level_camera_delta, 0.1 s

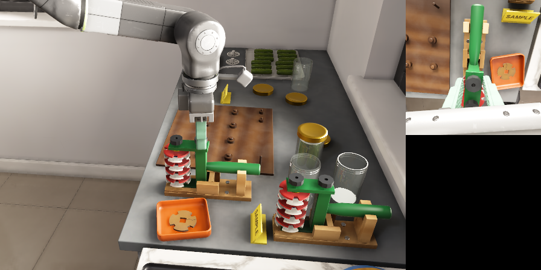R -8 448 664, -1 100 0, 4 0 -100, 34. Base. Camera 596, 0 55 83, 100 1 0

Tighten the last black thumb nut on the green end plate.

R500500500500500500484 B500500500
